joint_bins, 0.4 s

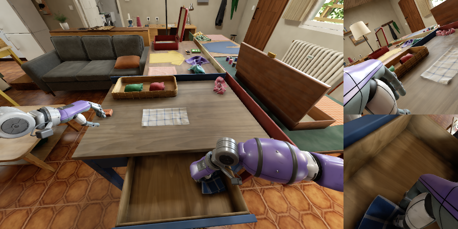R joints 71 57 -80 119 62 -58 -30, 330 -157 699, 0 -29 -96, 0 96 -29, 0, tips 15 40 124, 21 53 125, 5 51 125, -13 47 122. L joints 113 81 -101 110 87 -17 4, 535 271 907, 25 -27 -93, -85 39 -34, 26, tips 15 -26 124, 21 -67 126, 4 -68 125, -13 -68 122. Torso joints 384. Base. Head -5 45. Camera 182 -7 1266, 70 -6 -71, -9 -100 0

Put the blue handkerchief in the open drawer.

127 111 124 124 109 114 145 0 128 128 128 128 128 128 128 128 128 128 128 128 128 128 128 128 127 128 129 70 128 128 128 128 128 128 128 128 128 128 128 128 128 128 128 128 128 128
